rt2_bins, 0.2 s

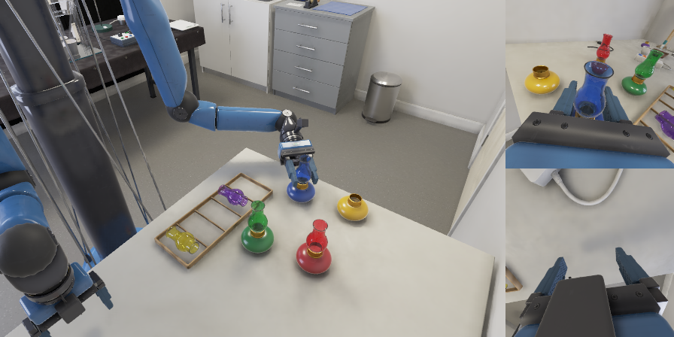R 415 -259 54, 0 0 -100, 0 -100 0, 94. L 527 329 75, 75 -61 -25, -63 -78 0, 47. Base. Camera 839 -258 654, -50 59 -64, 76 65 0

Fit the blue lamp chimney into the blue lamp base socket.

0 128 128 128 128 128 128 0 128 128 124 128 128 128 154 128 128 128
